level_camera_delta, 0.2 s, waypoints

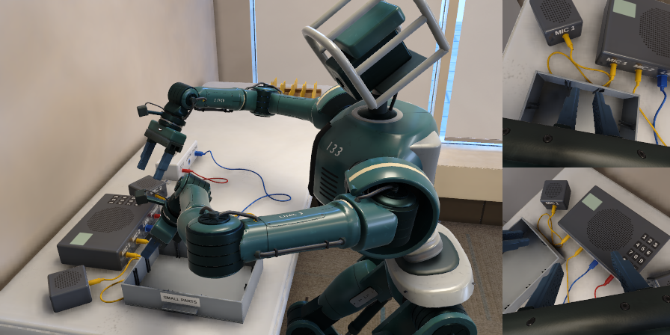R -285 588 1137, -45 81 -39, -66 0 75, 70. L -263 688 934, -57 81 15, 24 -1 97, 21. Base. Camera 1525, -2 46 89, 100 4 0

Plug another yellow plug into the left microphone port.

R500500500500500500500 L517453496500500500540 B500500500
